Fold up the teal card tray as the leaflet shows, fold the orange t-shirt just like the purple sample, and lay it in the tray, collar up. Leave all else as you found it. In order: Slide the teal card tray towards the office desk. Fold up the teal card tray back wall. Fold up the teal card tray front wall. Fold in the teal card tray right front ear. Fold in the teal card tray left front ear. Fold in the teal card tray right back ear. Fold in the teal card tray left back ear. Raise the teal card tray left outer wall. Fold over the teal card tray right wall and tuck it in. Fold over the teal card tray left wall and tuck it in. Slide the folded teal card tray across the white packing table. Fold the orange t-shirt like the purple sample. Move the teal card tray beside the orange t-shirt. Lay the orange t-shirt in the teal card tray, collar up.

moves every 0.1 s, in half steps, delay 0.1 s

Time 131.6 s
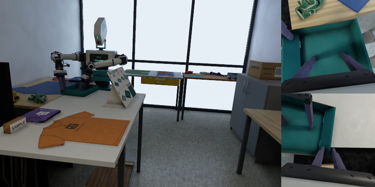C514 R335612689522596481476486404032e288545770 L367621721466594509526500597109e459545739

hold
R500518496
R500526498
R500532500
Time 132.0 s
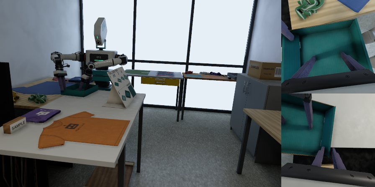C514 R335612689522596481476486404032e288546770 L367621721466594509526500597109e459545739

R500532500
R498530500
R498528500
R498524500
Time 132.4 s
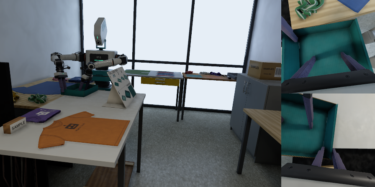C514 R335617690522596481476486404032e287548770 L367621721466594509526500597109e459545739

R498520500
hold
hold
hold
